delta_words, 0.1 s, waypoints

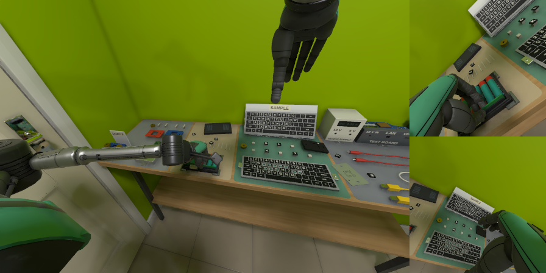R 140 110 296, 0 100 0, 45 0 89, 96, tips 15 -12 123, 21 106 124, 4 106 125, -13 107 122, -28 104 102. L -48 414 376, 1 99 12, -31 12 -94, 0, tips 16 -39 123, 23 -53 125, 6 -52 124, -10 -43 56, -22 -42 51. Base. Camera 448, -5 60 79, 100 9 0

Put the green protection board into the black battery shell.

R left 1 up 1 tipaway 0t500500500i500500500 L left 1 down 1 near 1 ccw 1t501493497i500504498m500503498r500500500l501501501 B500500500
